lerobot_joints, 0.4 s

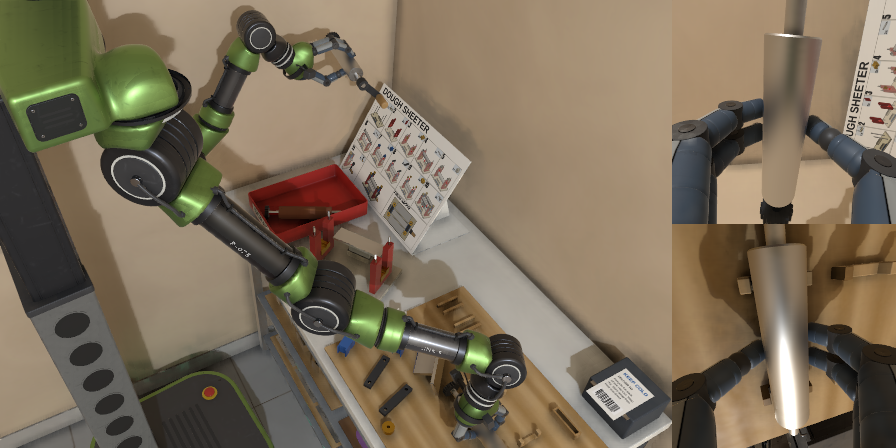R joints 43 36 41 -15 -96 -37, 501 -616 35, 28 -2 -96, 96 -8 28, 29, tips 0 -22 143, 12 24 146, -12 24 146. L joints -7 19 128 5 -108 -4, 658 120 480, 95 -25 -17, -17 5 -98, 29, tips 0 24 144, 12 -22 146, -12 -22 146. Torso joints 720. Base. Camera -94 -996 1223, 39 61 -69, 84 -55 0
{"right_j1.pos": 42.9, "right_j2.pos": 36.3, "right_j3.pos": 41.3, "right_j4.pos": -14.6, "right_j5.pos": -96.5, "right_j6.pos": -37.5, "right_grip.pos": 23, "right_thumb_x.pos": 0.0, "right_thumb_y.pos": -21.7, "right_thumb_z.pos": 143.2, "right_index_x.pos": 11.5, "right_index_y.pos": 24.2, "right_index_z.pos": 146.4, "right_middle_x.pos": -11.5, "right_middle_y.pos": 24.1, "right_middle_z.pos": 146.0, "left_j1.pos": -7.0, "left_j2.pos": 19.3, "left_j3.pos": 128.3, "left_j4.pos": 5.3, "left_j5.pos": -107.6, "left_j6.pos": -4.4, "left_grip.pos": 23, "left_thumb_x.pos": 0.0, "left_thumb_y.pos": 23.9, "left_thumb_z.pos": 144.5, "left_index_x.pos": 11.5, "left_index_y.pos": -22.1, "left_index_z.pos": 145.9, "left_middle_x.pos": -11.5, "left_middle_y.pos": -21.7, "left_middle_z.pos": 146.0, "t1.pos": 720.1, "forward.pos": 0.0, "left.pos": 0.0, "turn_left.pos": 0.0}

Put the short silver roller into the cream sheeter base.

{"right_j1.pos": 42.7, "right_j2.pos": 25.2, "right_j3.pos": 69.0, "right_j4.pos": -11.1, "right_j5.pos": -106.7, "right_j6.pos": -42.1, "right_grip.pos": 11, "right_thumb_x.pos": 0.0, "right_thumb_y.pos": 9.8, "right_thumb_z.pos": 127.6, "right_index_x.pos": 11.5, "right_index_y.pos": -3.9, "right_index_z.pos": 134.4, "right_middle_x.pos": -11.5, "right_middle_y.pos": -4.0, "right_middle_z.pos": 135.1, "left_j1.pos": -6.9, "left_j2.pos": 19.2, "left_j3.pos": 128.6, "left_j4.pos": 5.3, "left_j5.pos": -107.7, "left_j6.pos": -4.5, "left_grip.pos": 11, "left_thumb_x.pos": 0.0, "left_thumb_y.pos": -6.0, "left_thumb_z.pos": 130.7, "left_index_x.pos": 11.5, "left_index_y.pos": 2.5, "left_index_z.pos": 136.0, "left_middle_x.pos": -11.5, "left_middle_y.pos": 4.2, "left_middle_z.pos": 135.0, "t1.pos": 720.4, "forward.pos": 0.0, "left.pos": 0.0, "turn_left.pos": 0.0}
